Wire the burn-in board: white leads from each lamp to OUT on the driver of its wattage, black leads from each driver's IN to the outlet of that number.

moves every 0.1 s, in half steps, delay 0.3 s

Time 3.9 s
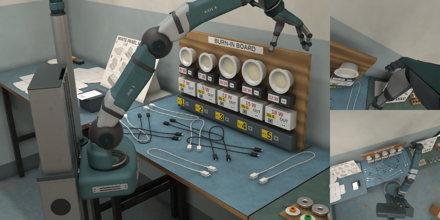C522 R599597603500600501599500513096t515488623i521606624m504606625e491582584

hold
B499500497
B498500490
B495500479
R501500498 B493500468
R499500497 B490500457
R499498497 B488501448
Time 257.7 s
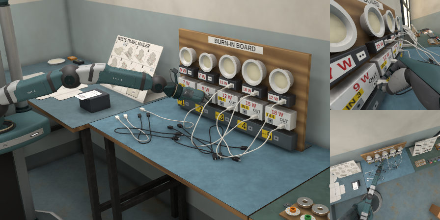C522 R539675695557556559573498431003t515535625i516561627m507545562e399635676

R502500505t502514495i502486495
R503500503498500499500t502516495i502484495
Rt503518494i503483494
R501502503500500500500t503519493i504481493
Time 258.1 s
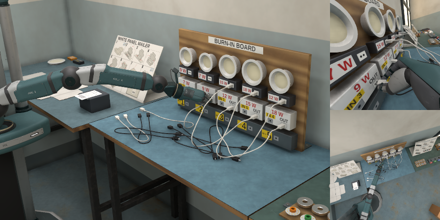C522 R539675695557556559573498431003t515535625i515561626m507545562e400636676

Rt503521493i504479492
R501500503
hold
hold
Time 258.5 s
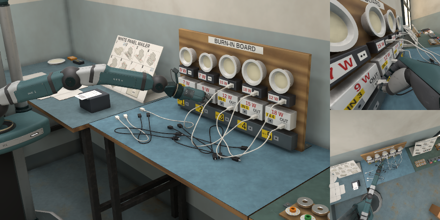C522 R539675695557557559573498432002t515535625i517560626m507545562e400637676

R501500503
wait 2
R500500506t504524491i503475490
R498502510t505531486i504468485
R498502512500498500500t505532485i506468484
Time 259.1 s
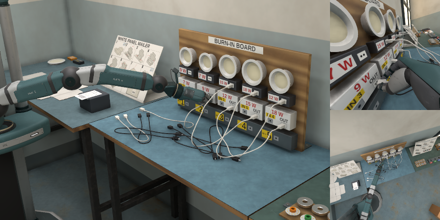C522 R539675695557557559573498432002t515536625i517560626m507545562e400636676

R500502513i507467484
R499502515
R498502516
R500502517500498500500
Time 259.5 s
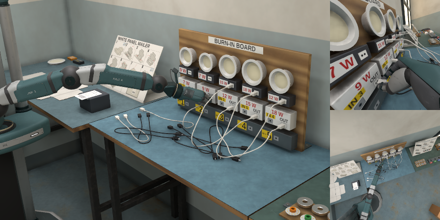C522 R539675696557557560573498432001t516537625i515561626m507545562e400636676

R499502519
R499502521
hold
hold
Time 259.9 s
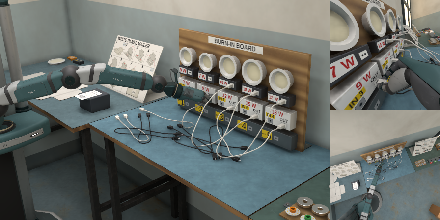C522 R539675696557556560573498432001t516537624i515561626m507545562e399635676

hold
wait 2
Rt503529486i507466483
hold
R500504517
